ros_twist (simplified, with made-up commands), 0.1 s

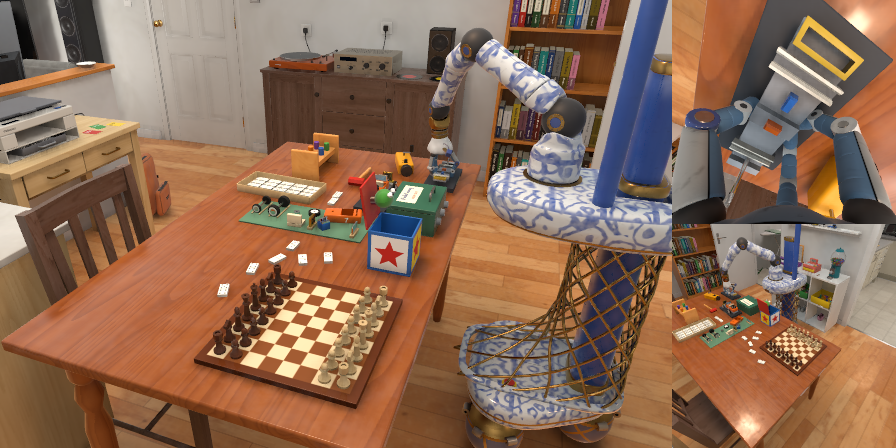R 422 -329 34, -10 -6 -99, 99 0 -10, 34, tips 0 -39 147, 9 15 141, -11 16 142. Base. Camera 173 1514 760, 30 -84 -46, -94 -34 0

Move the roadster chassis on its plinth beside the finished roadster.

twist: {linear: {x: 0.001, y: -0.001, z: -0.020}, angular: {x: 0.00, y: 0.00, z: 0.00}}
gripper: {position: 0.019}
thumb: {thumb_x: 0.000, thumb_y: 0.000, thumb_z: 0.000}
index: {index_x: 0.000, index_y: 0.000, index_z: 0.000}
middle: {middle_x: 0.000, middle_y: 0.000, middle_z: 0.000}
cmd_vel: {linear: {x: 0.000, y: 0.000}, angular: {z: 0.00}}
